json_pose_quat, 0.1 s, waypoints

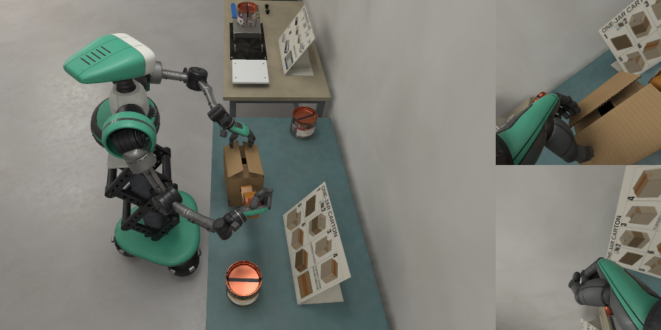R 500 -461 1197, 40 75 52, 91 -27 -32, 0, tips 35 65 102, 21 42 64, 5 40 64, -10 37 60, -22 34 58. L 471 -105 1028, 0 -1 -100, -100 5 0, 68, tips 15 -4 124, 21 -87 125, 4 -87 125, -12 -87 121, -27 -88 109. Base. Camera 265 -1183 2209, 14 62 -77, 98 -17 4
{"right": {"position": [0.500, -0.461, 1.197], "rotation": [0.581, -0.459, -0.168, -0.651], "gripper": 0.000, "thumb": [0.035, 0.065, 0.102], "index": [0.021, 0.042, 0.064], "middle": [0.005, 0.040, 0.064], "ring": [-0.010, 0.037, 0.060], "little": [-0.022, 0.034, 0.058]}, "left": {"position": [0.471, -0.105, 1.028], "rotation": [0.002, 0.690, -0.723, 0.003], "gripper": 0.068, "thumb": [0.015, -0.004, 0.124], "index": [0.021, -0.087, 0.125], "middle": [0.004, -0.087, 0.125], "ring": [-0.012, -0.087, 0.121], "little": [-0.027, -0.088, 0.109]}, "base": [0.000, 0.000, 0.000]}

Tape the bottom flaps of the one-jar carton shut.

{"right": {"position": [0.500, -0.462, 1.198], "rotation": [0.580, -0.462, -0.162, -0.651], "thumb": [0.035, 0.066, 0.101], "index": [0.021, 0.041, 0.064], "middle": [0.005, 0.040, 0.063], "ring": [-0.010, 0.043, 0.050], "little": [-0.022, 0.039, 0.045]}, "left": {"position": [0.471, -0.105, 1.006], "rotation": [-0.002, 0.686, -0.728, 0.002], "gripper": 0.060, "thumb": [0.015, -0.012, 0.124], "index": [0.021, -0.084, 0.125], "middle": [0.004, -0.086, 0.125], "ring": [-0.012, -0.084, 0.121], "little": [-0.027, -0.086, 0.109]}, "base": [0.000, 0.000, 0.001]}
